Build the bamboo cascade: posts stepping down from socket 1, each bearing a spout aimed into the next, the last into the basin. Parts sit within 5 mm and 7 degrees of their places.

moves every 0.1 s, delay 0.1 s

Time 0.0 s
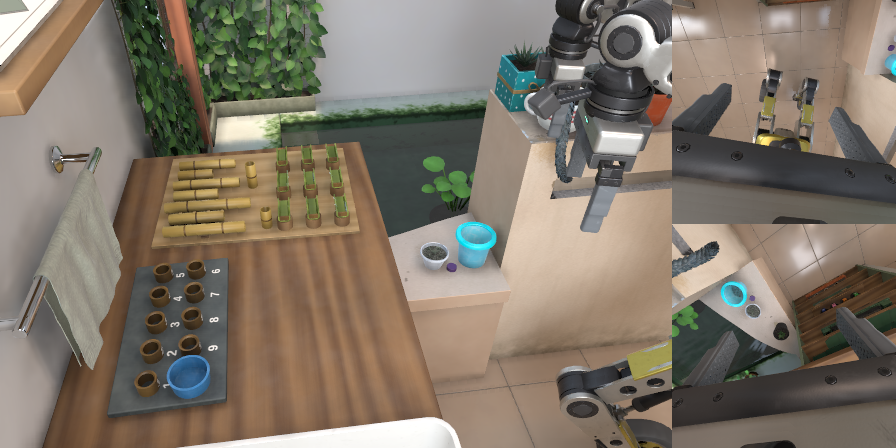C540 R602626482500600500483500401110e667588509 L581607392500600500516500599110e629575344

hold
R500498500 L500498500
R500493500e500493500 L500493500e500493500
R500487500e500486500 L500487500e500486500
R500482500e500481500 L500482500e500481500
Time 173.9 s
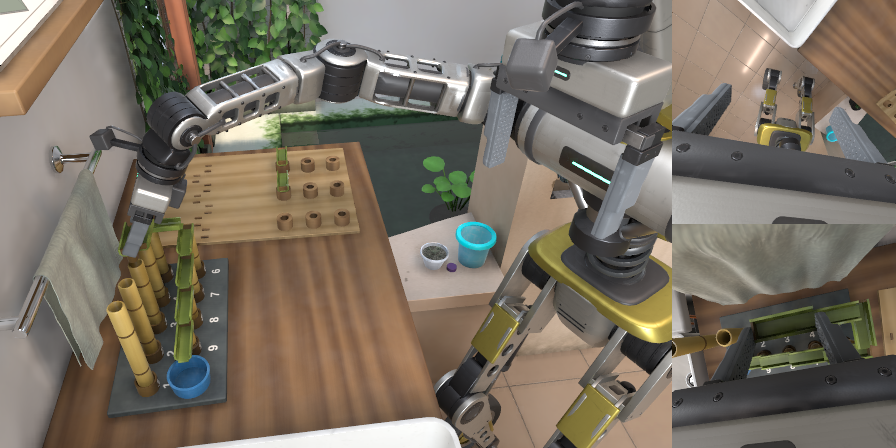C540 R421635407452587493485500599067e500591460 L547569345500600500446500584110e615537342

R500511500
R500511501
R500510500
R500508500
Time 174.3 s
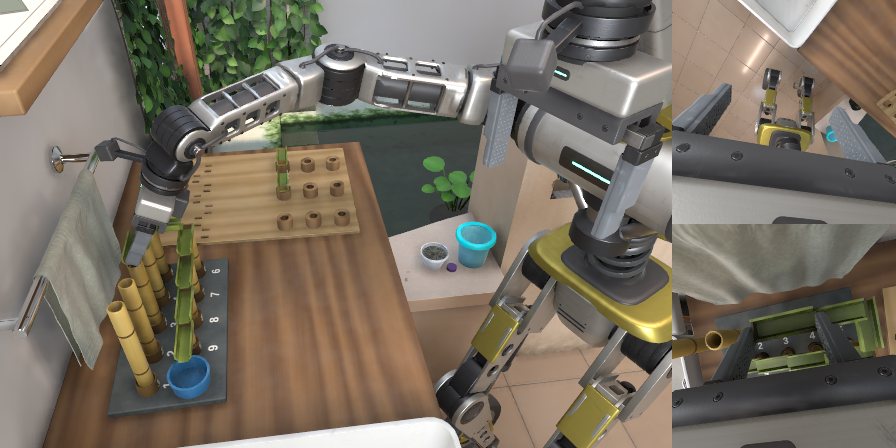C540 R421640407452587493485500599067e500593461 L547569345500600500446500584110e615537342

hold
R500501500
hold
hold
R500501500500500500514
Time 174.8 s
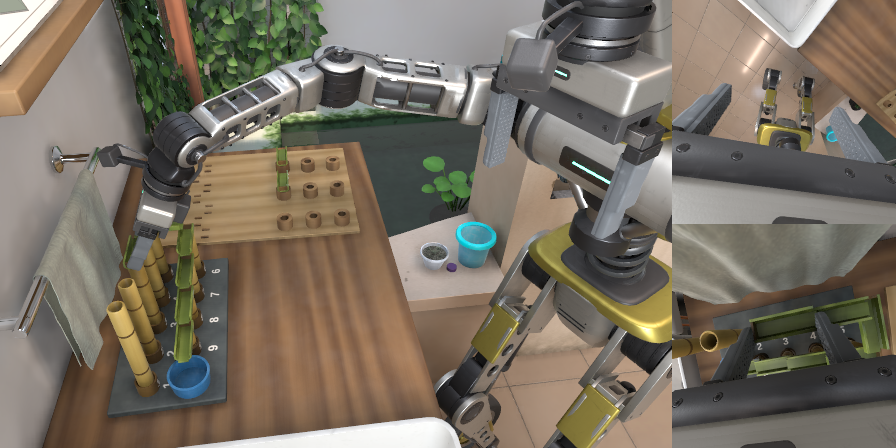C540 R421642407452587493485500599067e499594461 L547569345500600500446500584110e615537342

hold
hold
hold
R501498500
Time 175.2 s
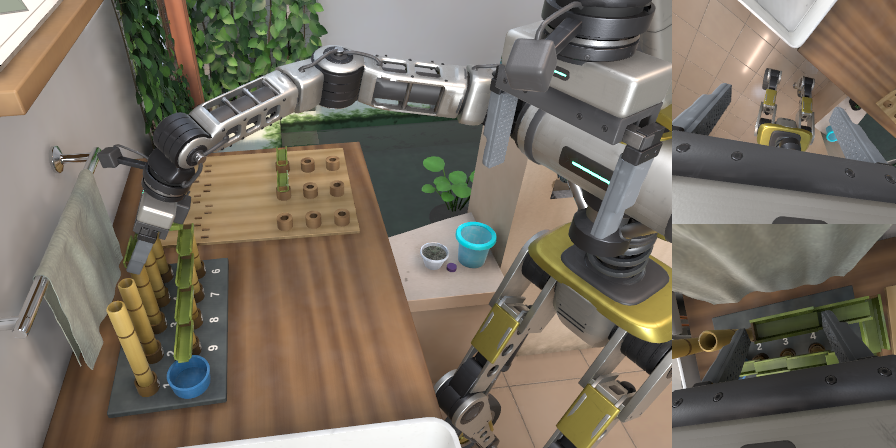C540 R421642407452587493485500599081e499594461 L547569345500600500446500584110e615537342

R506490501e502490506
R510481505
R509480521500500501500
R505487538500501502500
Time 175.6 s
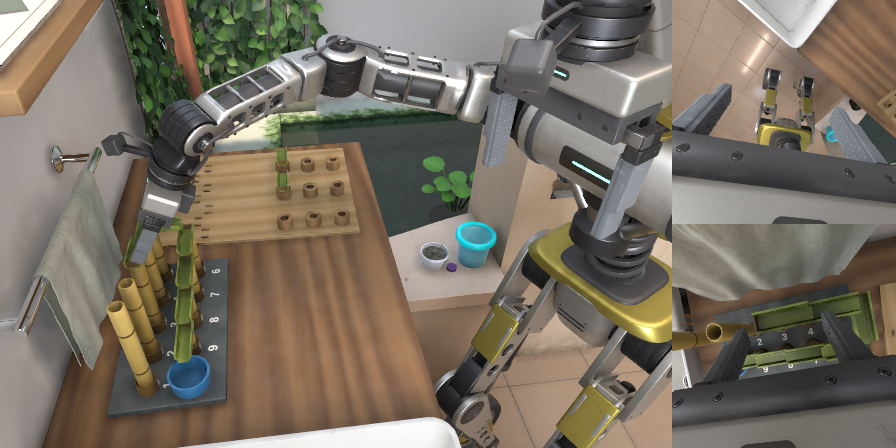C540 R424637409451587492485500599081e500590464 L547569345500600500446500584110e615537342

R501496549500501502500
R500503552500500502500
R502508553500500502500
R504510552500501502503
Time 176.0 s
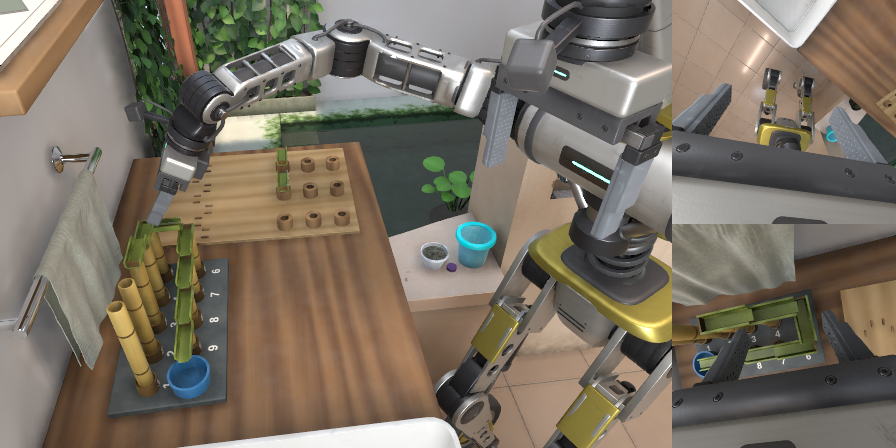C540 R424635431448585493486499599081e503590483 L547569345500600500446500584110e615537342

R505511551499501502500
R507511551500501502500
R510511551500501502500
R512511550500500502503
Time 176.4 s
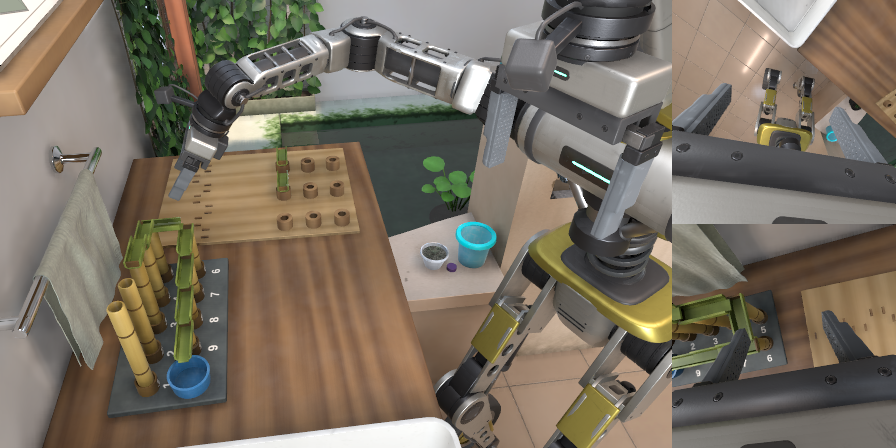C540 R427640454445583493487499599081e511596501 L547569345500600500446500584110e615537342

R514511549500500502503
R515512549500501502500
R517512549500501502500
R519512548499501502500
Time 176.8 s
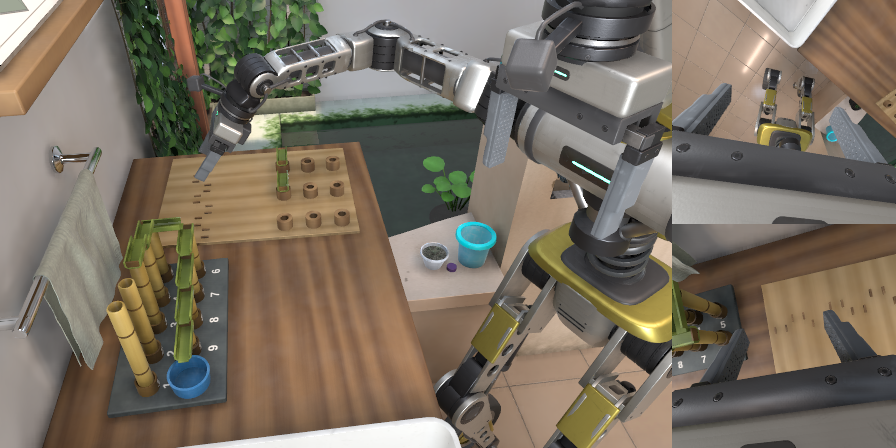C540 R433645476442581493488499599084e524603517 L547569345500600500446500584110e615537342

R522512546e537519522
R523512545500500502500
R525512544500500502500
R527512545500501501500
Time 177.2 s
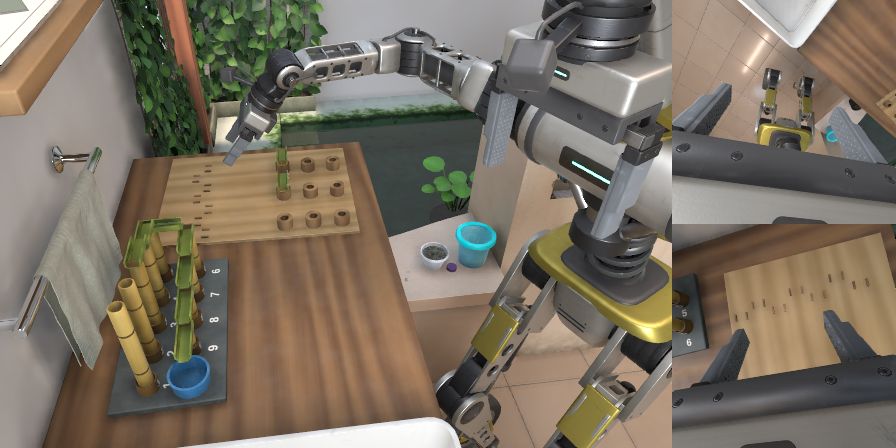C540 R442651497439579493488500599084e540611527 L547569345500600500446500584110e615537342

R529512543500501501500e539518510
R530513541e539519507
R532514539e539514505
R534514538e539511503
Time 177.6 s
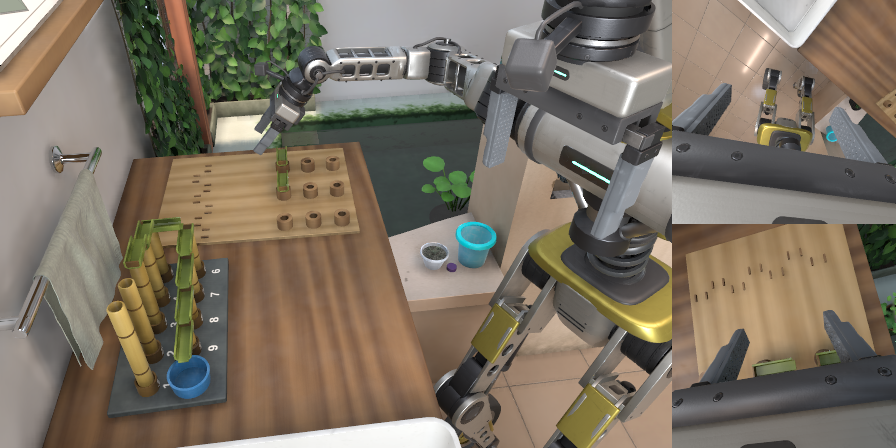C540 R456656516438578493489500599084e558619532 L547569345500600500446500584110e615537342

R534516535e537511500
R532519531e533511498
R523521522e523510497
R512521512
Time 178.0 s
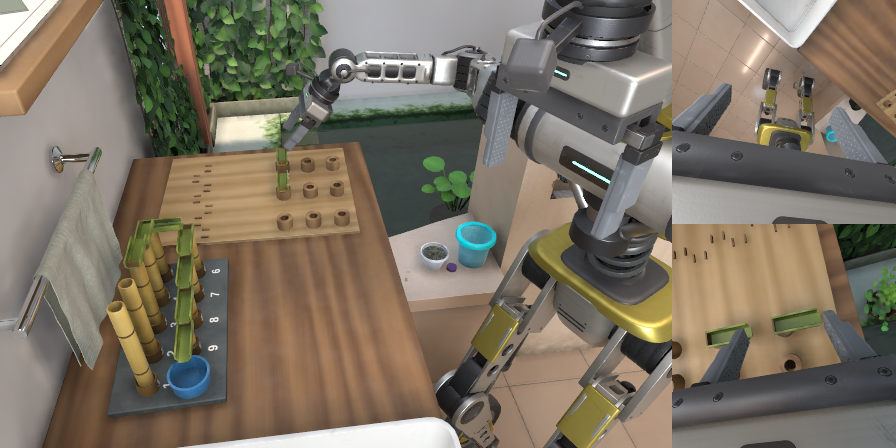C540 R470664531438579493489500599084e574624533 L547569345500600500446500584110e615537342

R504513505
hold
hold
hold
R494506499
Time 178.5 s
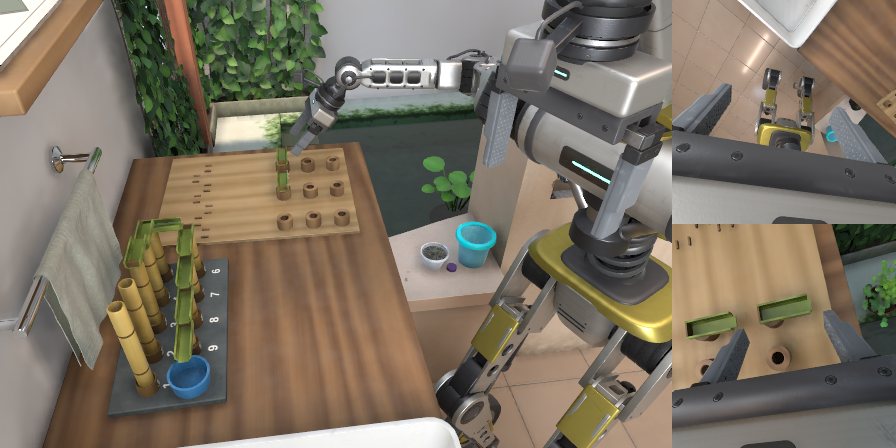C540 R472669533439579493489500599084e578626532 L547569345500600500446500584110e615537342

R489513499500500499500
R488515499
R489513499
R492509499
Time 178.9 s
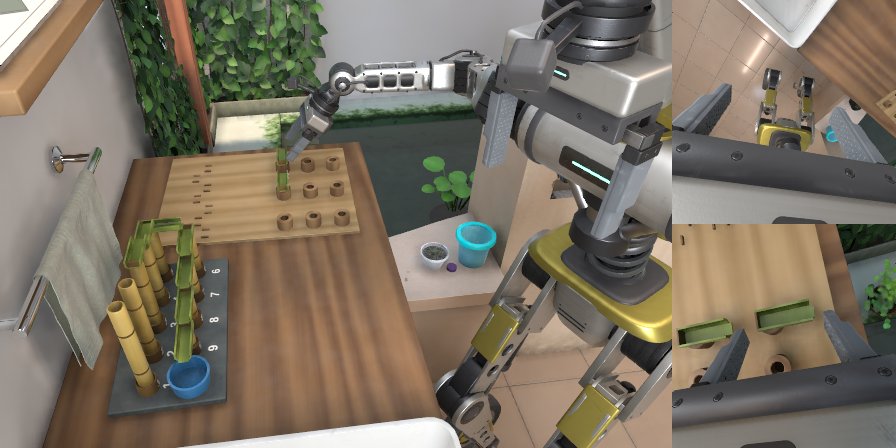C540 R468673532439579493489500599084e573625532 L547569345500600500446500584110e615537342

R495506499
R498503500
R499501500
hold
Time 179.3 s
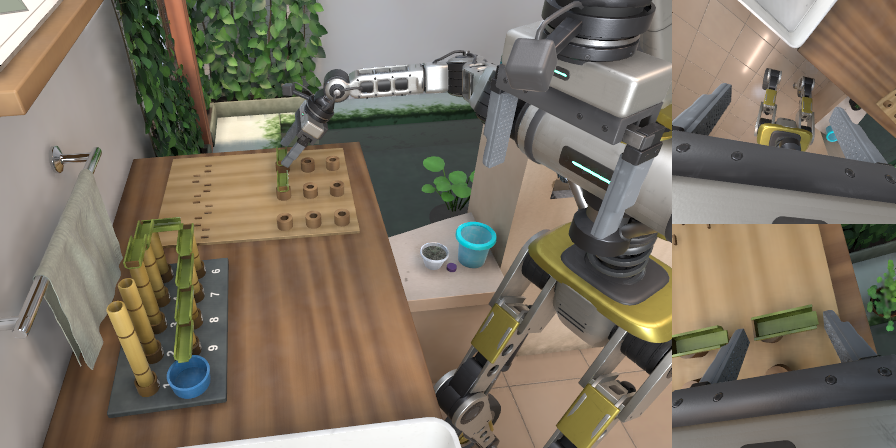C540 R466676532439579493489500599084e571626532 L547569345500600500446500584110e615537342

R500500500500500500470
hold
hold
hold
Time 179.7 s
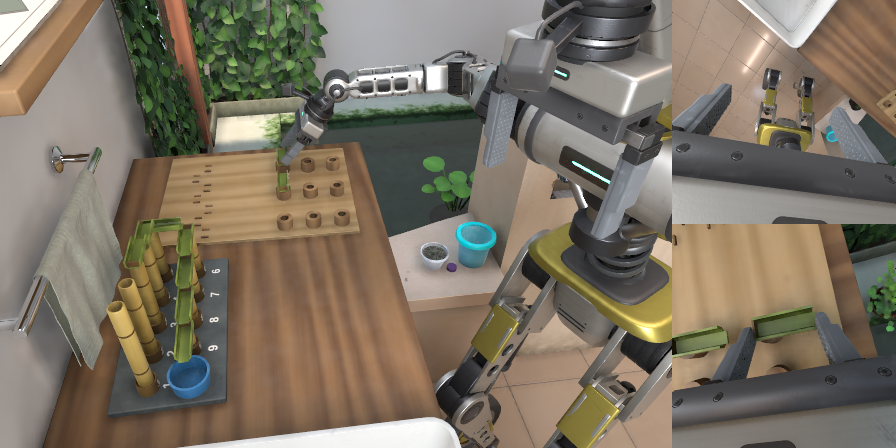C540 R465676532439579493489500599067e571626532 L547569345500600500446500584110e615537342

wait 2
R500483500e502500500
R500467498
R500461486
R499461472e497492502
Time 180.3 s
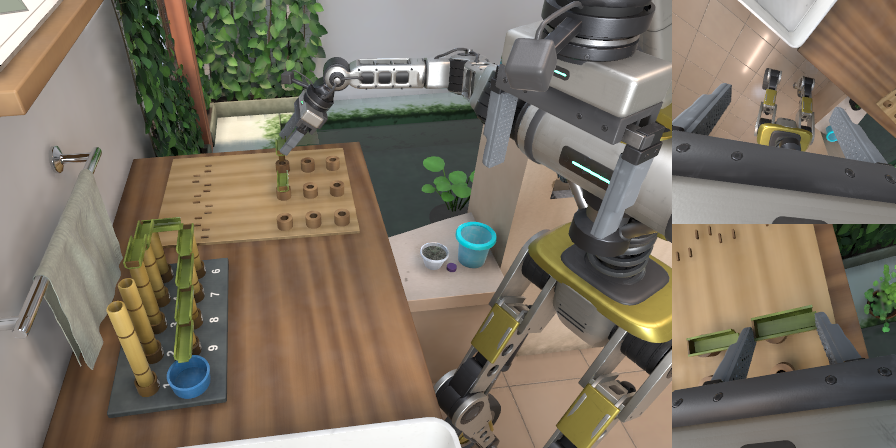C540 R466667531439579493489500599067e571625533 L547569345500600500446500584110e615537342

R498467461
R497474455
R495478452
R493480451e479493500
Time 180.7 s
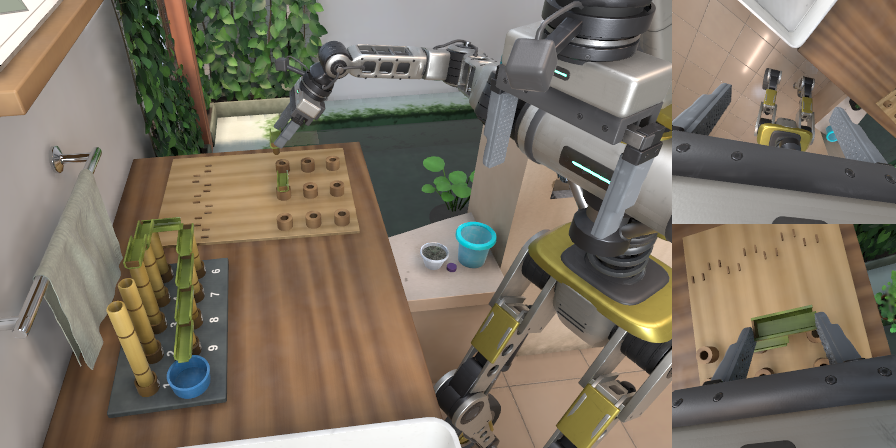C540 R465653513439579494489500599067e568621533 L547569345500600500446500584110e615537342

R492482451e473493498
R491483450e468491496
R490484450
R489484450
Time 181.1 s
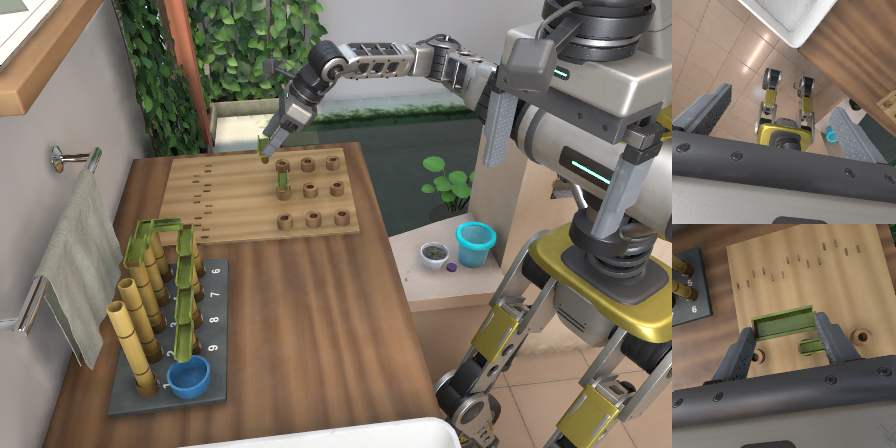C540 R461645491439579494489500599067e557617532 L547569345500600500446500584110e615537342

R488485450500499500500
R487485450
R486485451
R486486451500499500500
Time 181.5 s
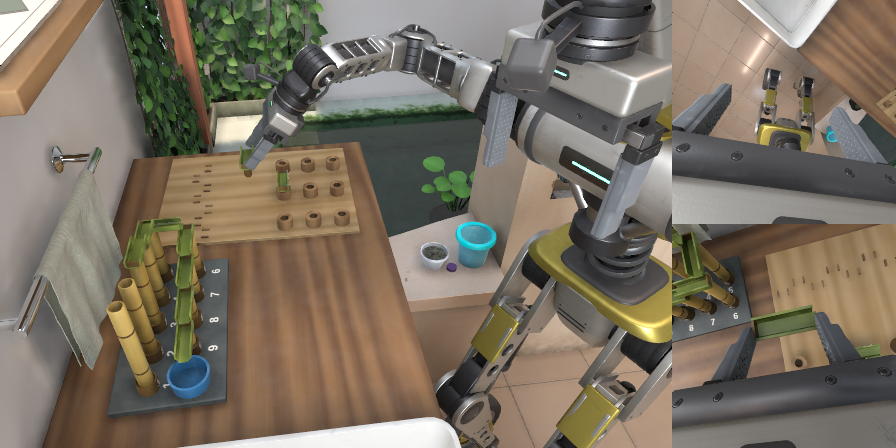C540 R456638469439579493489500599067e539609527 L547569345500600500446500584110e615537342

R485487451
R484487451499499501500
R483487451499499501500e467479466
R482487451
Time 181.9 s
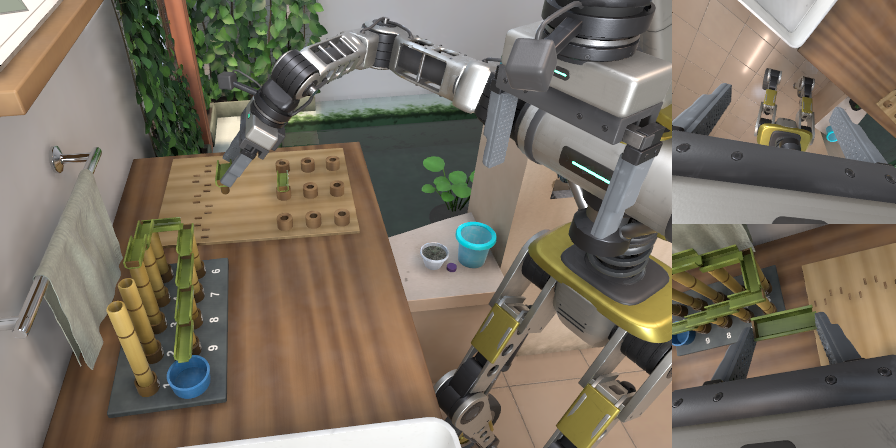C540 R449632447439579492487500599067e521601514 L547569345500600500446500584110e615537342

R481487452500499501500
R481489452
R480490452500499500500
R478491452500498500500
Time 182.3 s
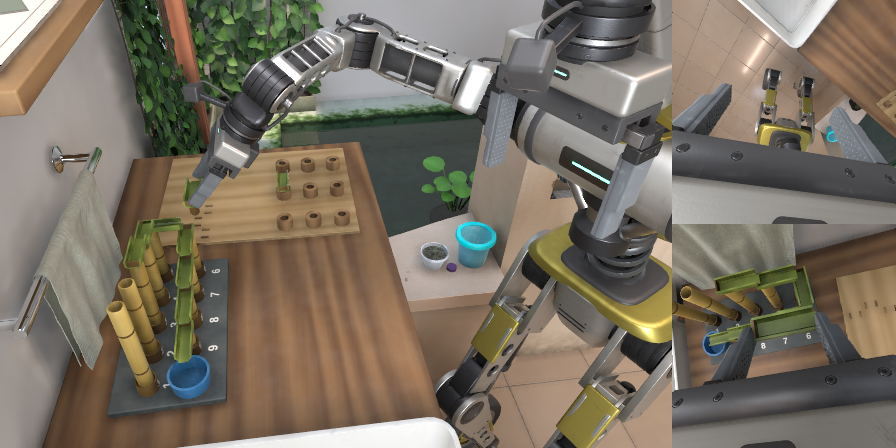C540 R441627425439579492487500599067e509592496 L547569345500600500446500584110e615537342

R477491452
R476493453
R475498455500499501500
R475502458
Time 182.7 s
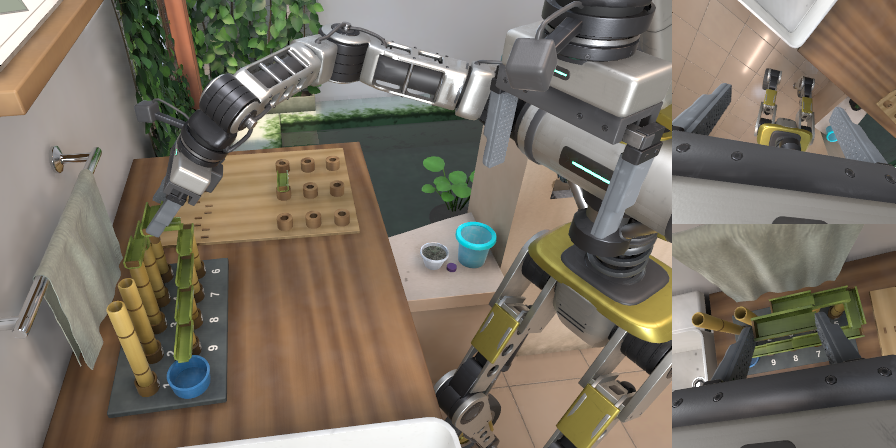C540 R431624404439579491485500599067e502589473 L547569345500600500446500584110e615537342

R480509470
R487515482
R493511493
R497504499500499501500
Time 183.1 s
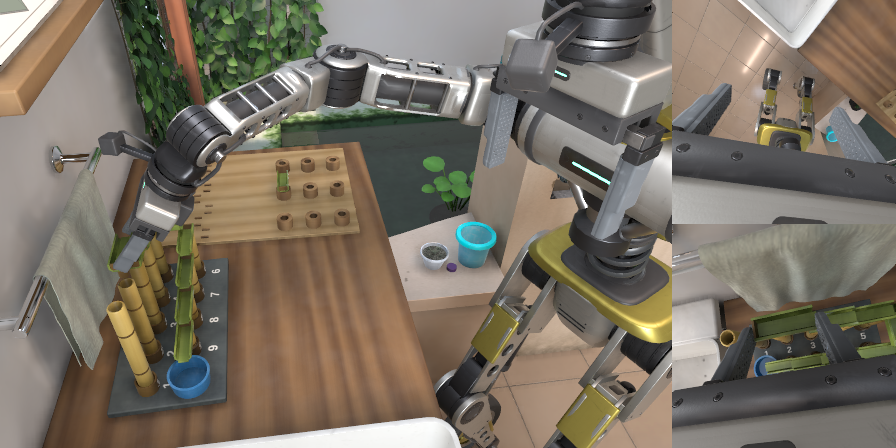C540 R424628391439579491484500599067e500591455 L547569345500600500446500584110e615537342

hold
R500500501
hold
R500504501500501499500
R500508502
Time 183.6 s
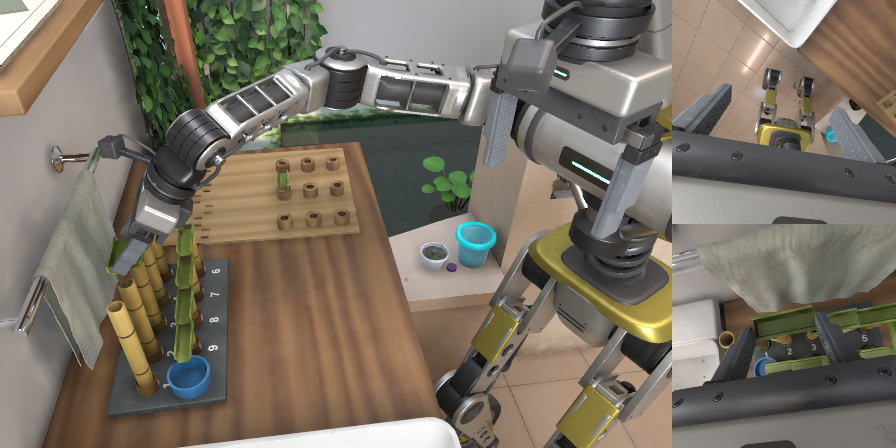C540 R423628392439578490484500599067e500591455 L547569345500600500446500584110e615537342

R500511501
R500511500e499501500
R500511500
R500511500
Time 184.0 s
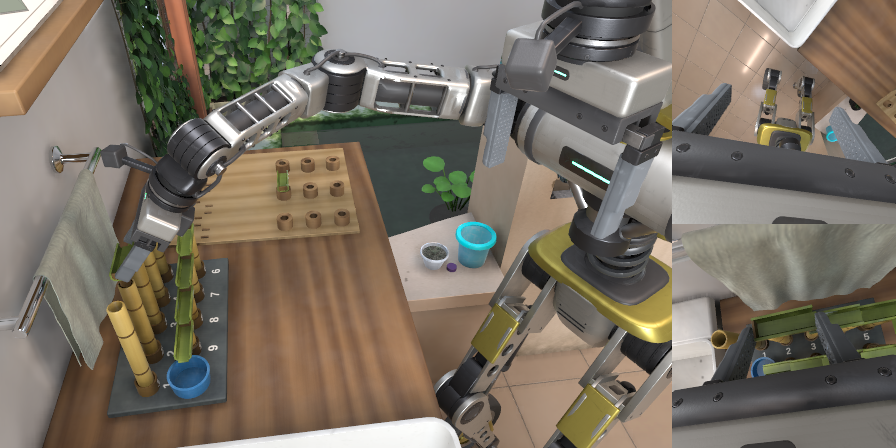C540 R423633392439579491485500599067e500593455 L547569345500600500446500584110e615537342

R500511501
R500508500
hold
R500502500
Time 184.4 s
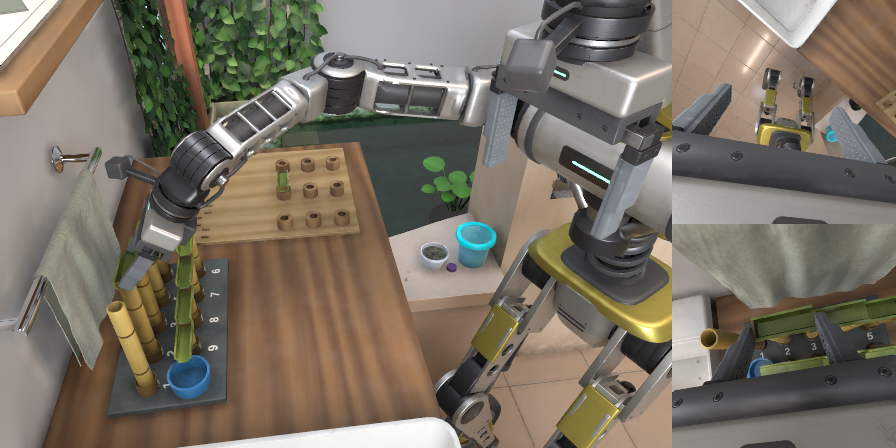C540 R423637392439579490484500599067e500594455 L547569345500600500446500584110e615537342

hold
hold
R500502500501500499514
hold
hold
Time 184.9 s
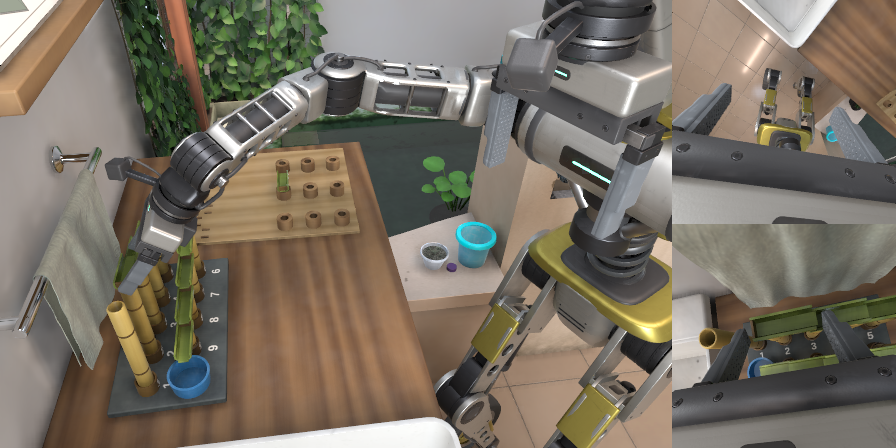C540 R423637392440579491484499599081e500594455 L547569345500600500446500584110e615537342

hold
R504494501
R510486502
R518482510500501501500
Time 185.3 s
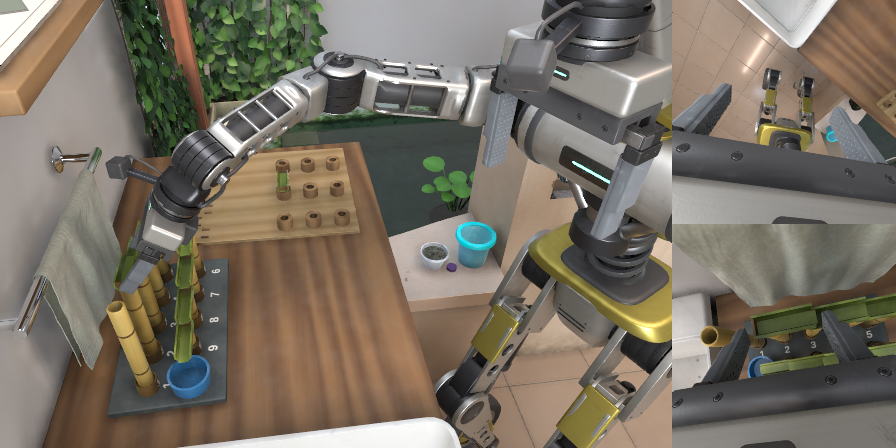C540 R425636392440579491484499599081e500594456 L547569345500600500446500584110e615537342

R526486524
R528495536499500501500
R525504543499500502500
R523510546500501502500
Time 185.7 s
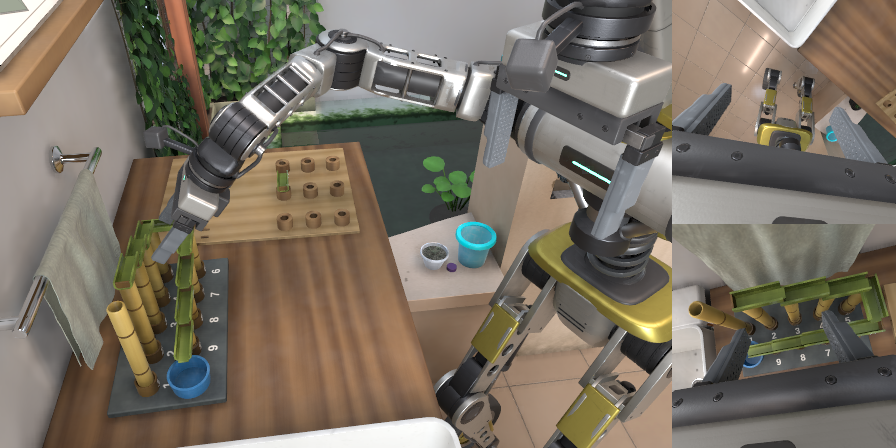C540 R435631404438578491485500599081e501591471 L547569345500600500446500584110e615537342

R522513547500501501500
R522515547500500501500e519508547
R521516547500500502500
R521515547500501502503
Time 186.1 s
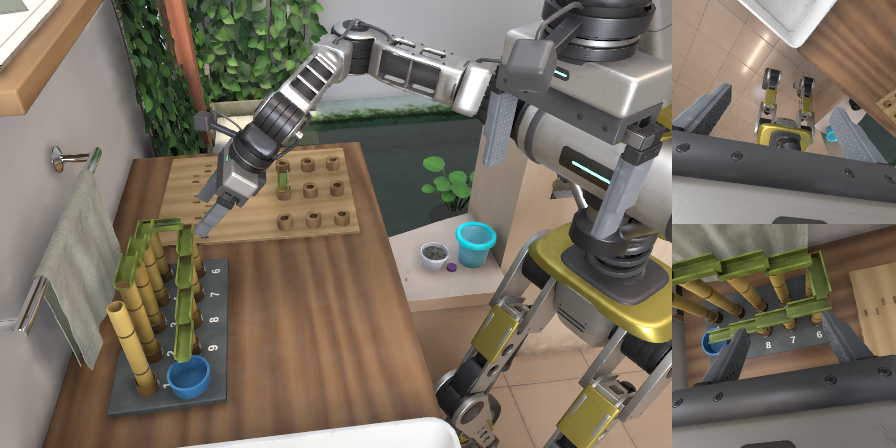C540 R445637425435576491486500599081e507594494 L547569345500600500446500584110e615537342

R521515547500501501500
R520515546500501501500
R520516546500501501500
R520516546500500502500
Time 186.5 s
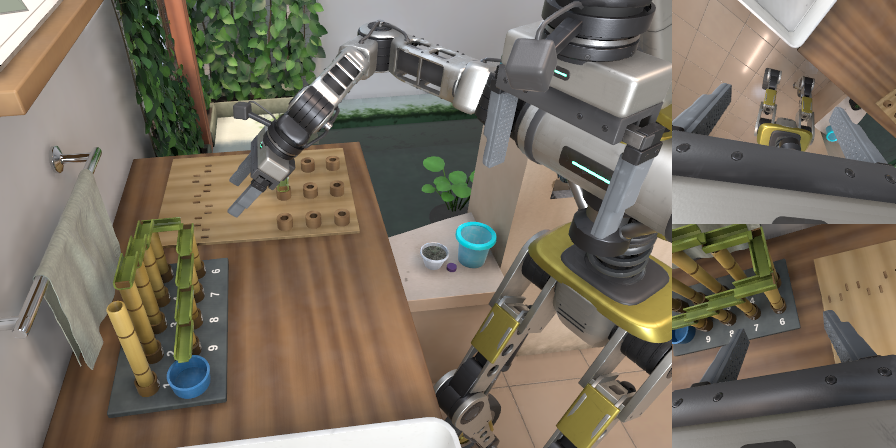C540 R454643446433574491487500599084e520602513 L547569345500600500446500584110e615537342

R520515546500500502500
R520515546500501501500
R520514546500501501500e553518523
R520515546500501502500
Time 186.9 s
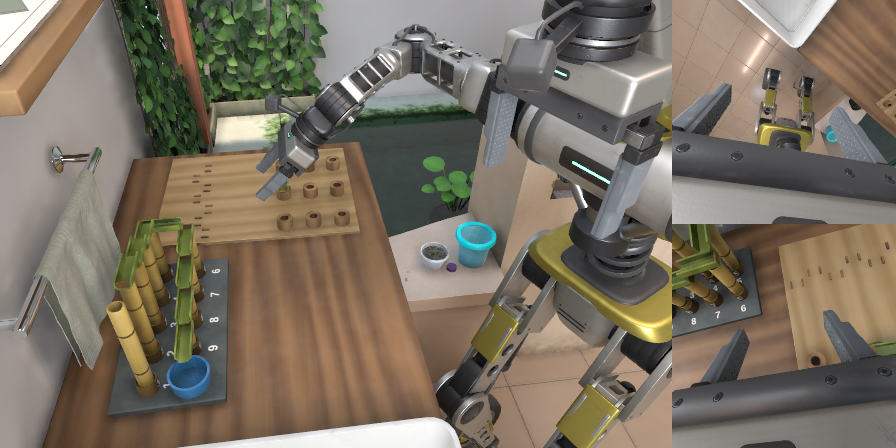C540 R463650466431572492488500599084e541609528 L547569345500600500446500584110e615537342

R520515546500501502500
R520516547
R520516546500500502500
R518518546
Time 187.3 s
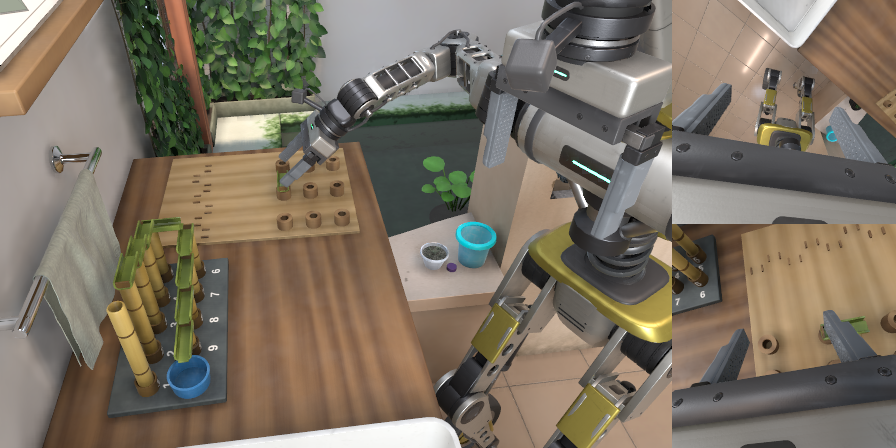C540 R471657487429570492488500599084e565614534 L547569345500600500446500584110e615537342

R516521544500501502500e540499498
R509522536e524503497
R501523523500501501500e508506498
R497517512
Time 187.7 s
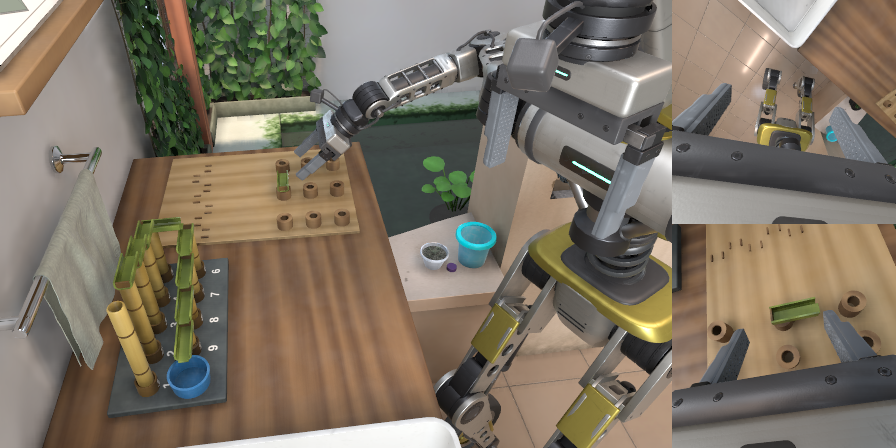C540 R477666504427568492489499599084e583615534 L547569345500600500446500584110e615537342

R498508504
hold
hold
hold
R493505499499500501500
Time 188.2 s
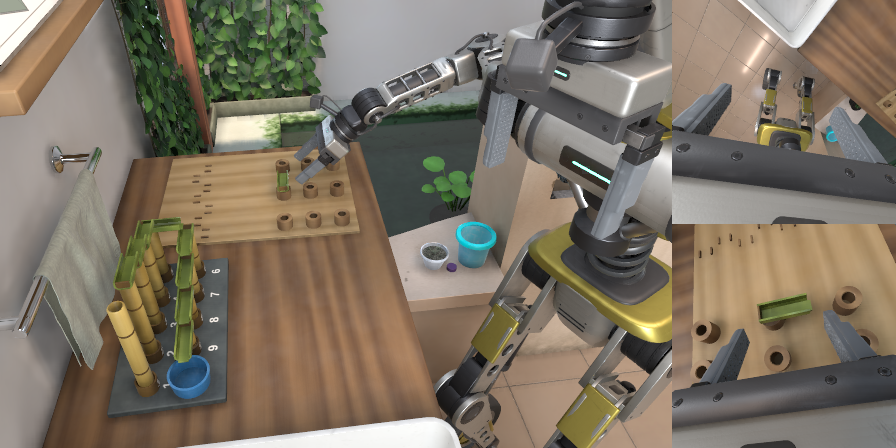C540 R476670506427568493490499599084e582616534 L547569345500600500446500584110e615537342

R487510499
R486512499
R487511499
R491508499
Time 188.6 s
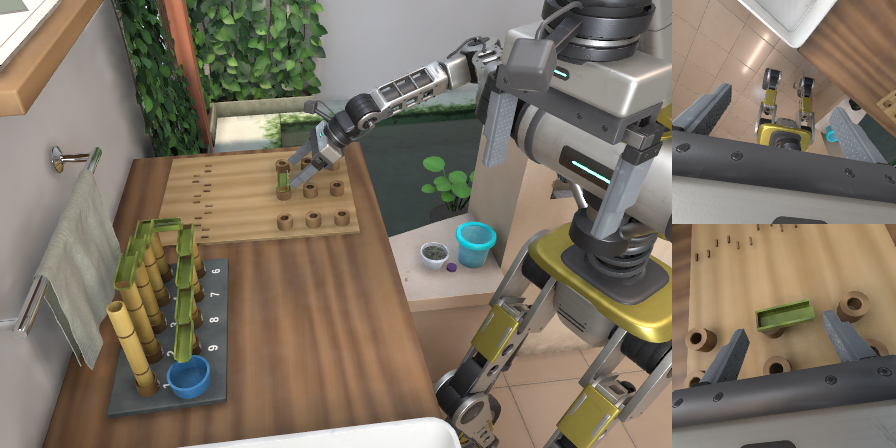C540 R472673506426567492489500599084e578618534 L547569345500600500446500584110e615537342

R495505499
R497502499
R498501500
hold
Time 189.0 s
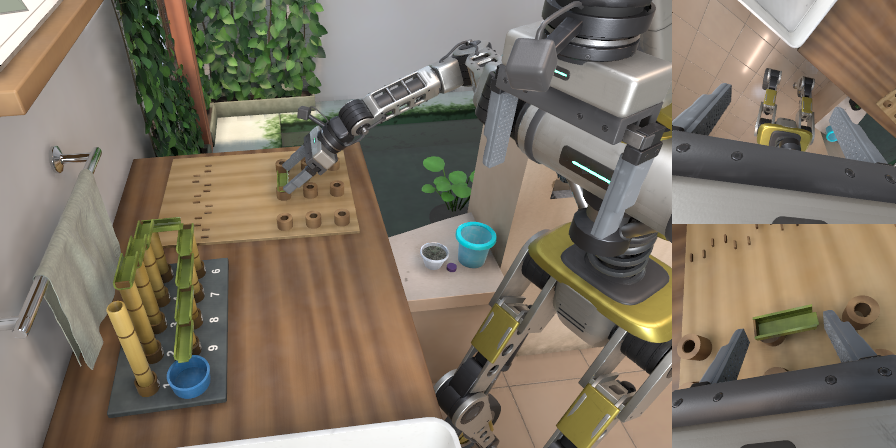C540 R469676505426567492489500599084e574619534 L547569345500600500446500584110e615537342

hold
R500500500500499500470
hold
hold
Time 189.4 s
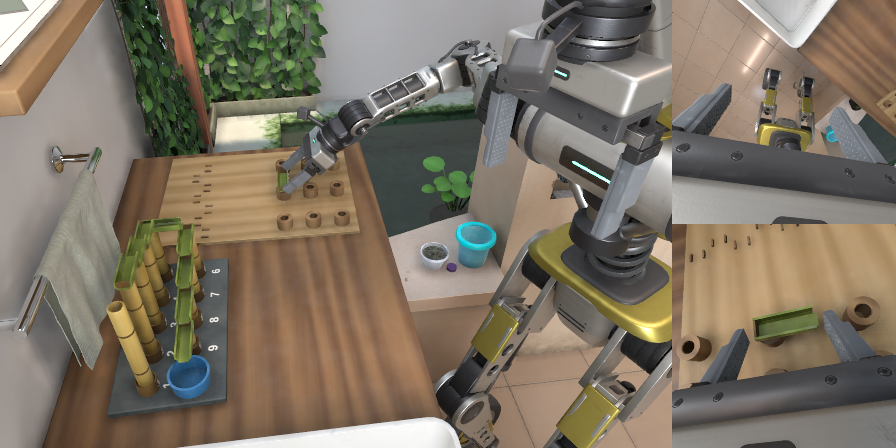C540 R469676505426567492489500599082e574619534 L547569345500600500446500584110e615537342

hold
hold
hold
R501483500
R500465498
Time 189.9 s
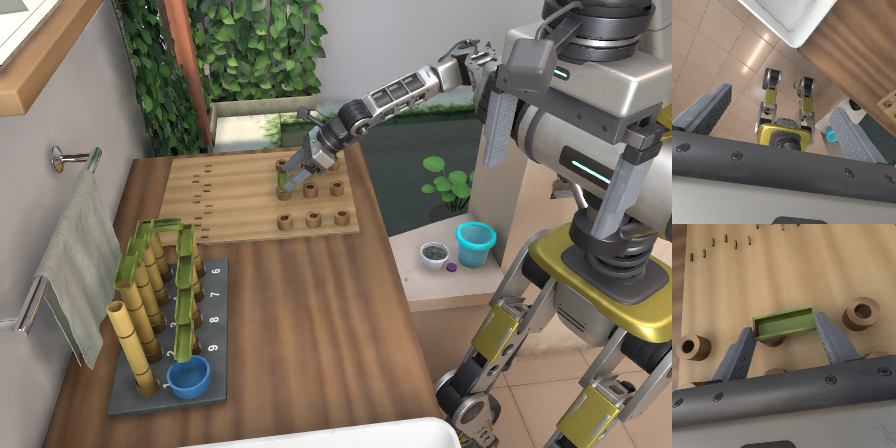C540 R469675505426567491489500599067e574619534 L547569345500600500446500584110e615537342

R497458488
R492457477
R488461467
R485467460500499501500e468502498
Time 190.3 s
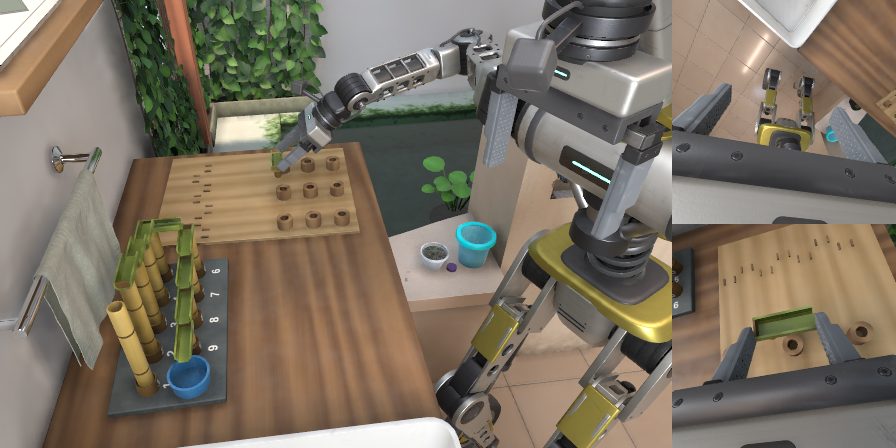C540 R466656498427567491489500599067e573614535 L547569345500600500446500584110e615537342

R484471456
R484473455
R484475454500499500500
R484477453
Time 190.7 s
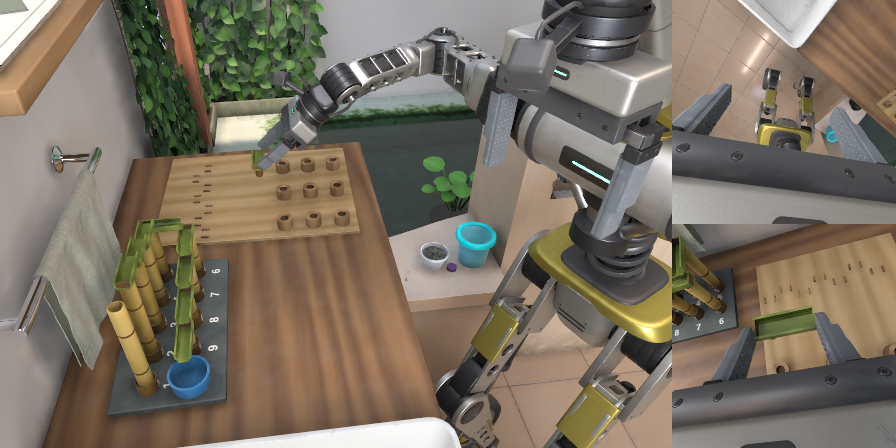C540 R460644478426567491488500599067e556613533 L547569345500600500446500584110e615537342

R484479453
R483480452500499500500
R483480452
R483481451
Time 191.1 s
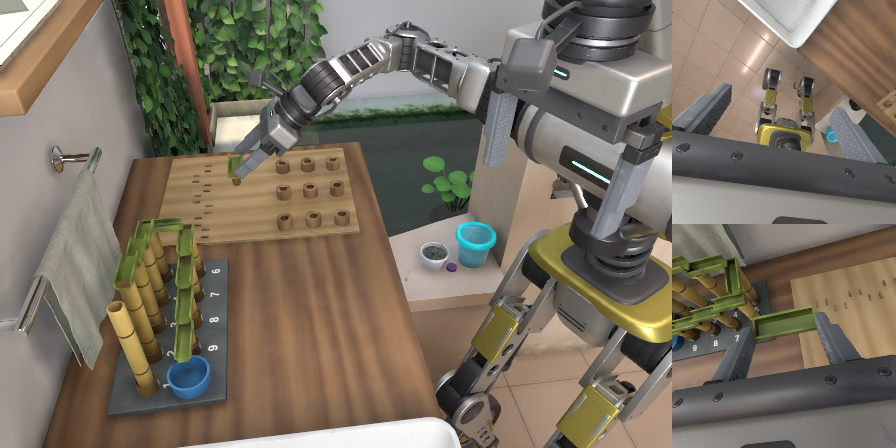C540 R453634457426567490486500599067e535606524 L547569345500600500446500584110e615537342

R483482451500499501500
R484483451
R483484451e468482461
R483485450500499500500e471481457
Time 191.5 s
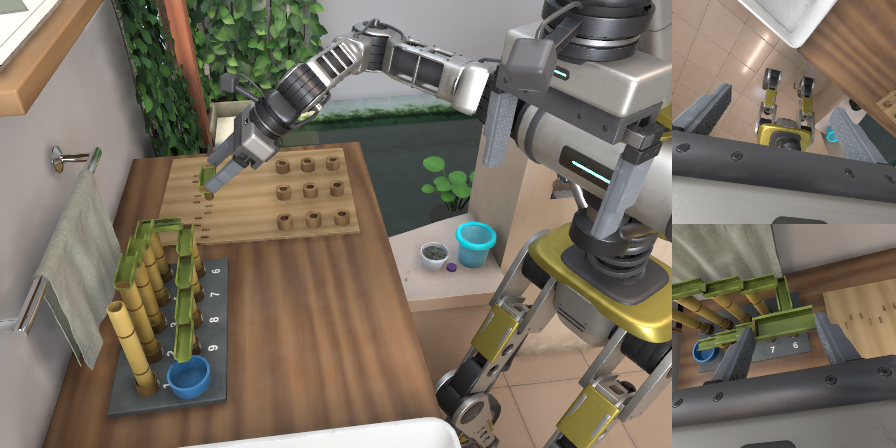C540 R445626435426567489486500599067e517600509 L547569345500600500446500584110e615537342

R483486450e475484456
R483488450e479487455
R483489450e482489452
R483490449e486490450
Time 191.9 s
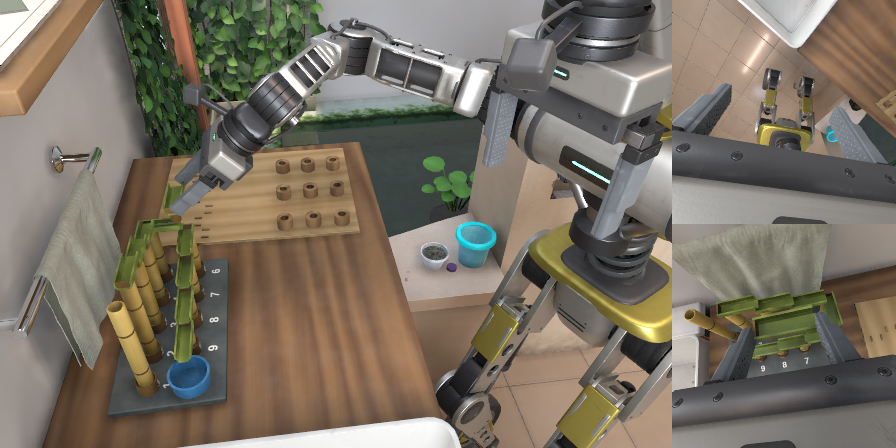C540 R438621413426567489485500599067e505592489 L547569345500600500446500584110e615537342

R483492449
R482495449
R482500450
R484506453
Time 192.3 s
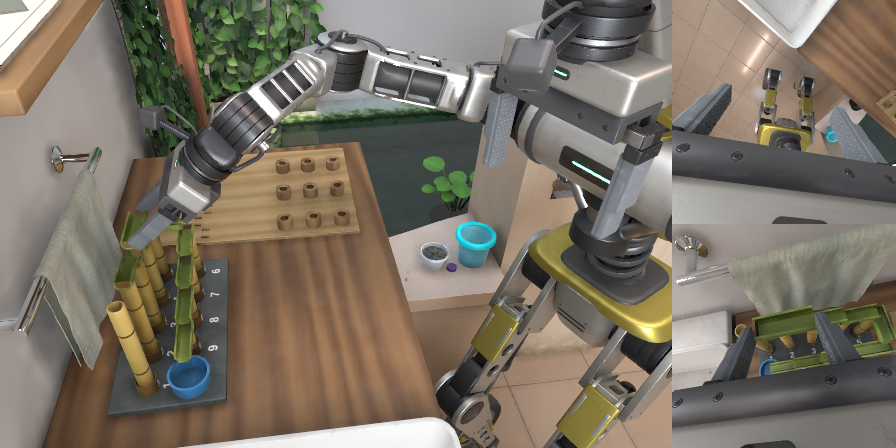C540 R430618390427567489485500599067e500589464 L547569345500600500446500584110e615537342

R488513466499499501500
R492518480
R496513492
hold
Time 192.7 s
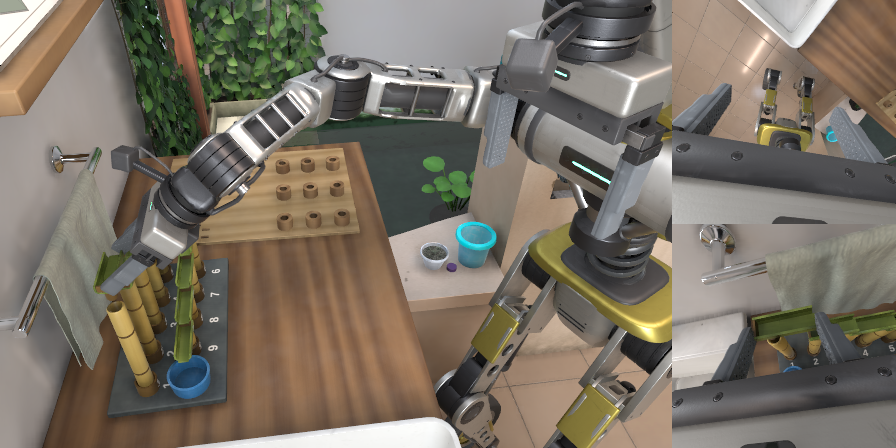C540 R426623377426567488485500599067e501592447 L547569345500600500446500584110e615537342

hold
hold
R499504501501500499500
R500507501502500499500
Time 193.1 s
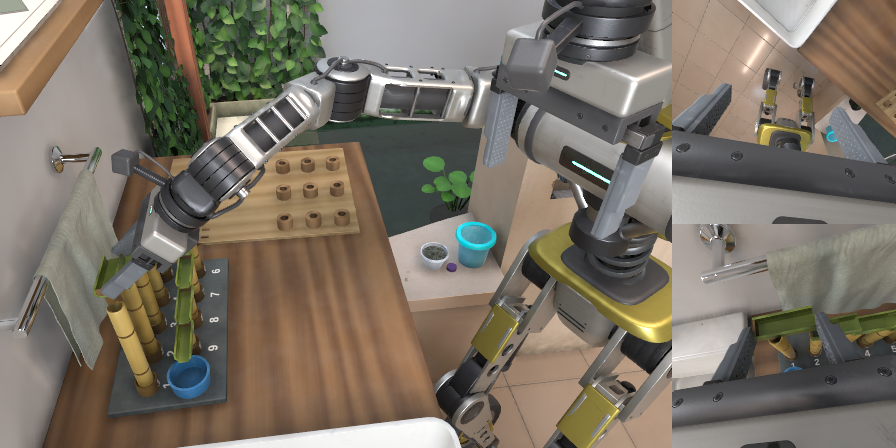C540 R426624377426566488484500599067e501592446 L547569345500600500446500584110e615537342

R500510500
R500511500
R500512500
R500512501
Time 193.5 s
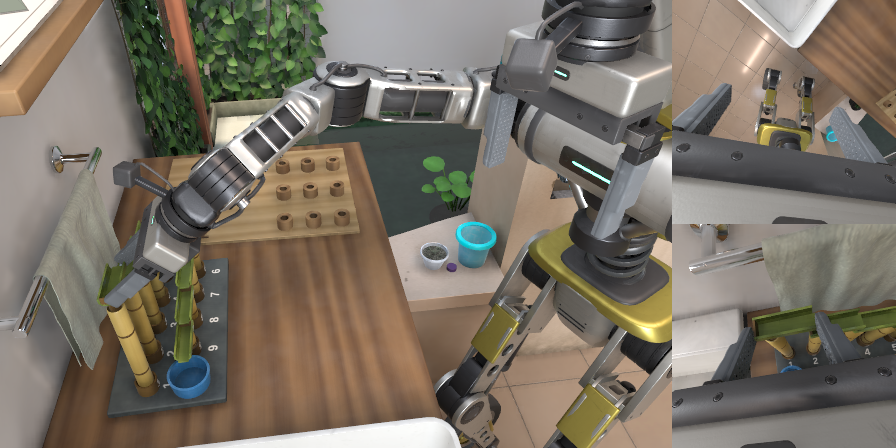C540 R426628377427567489484499599067e501594446 L547569345500600500446500584110e615537342

R500510500
R500507500
hold
hold
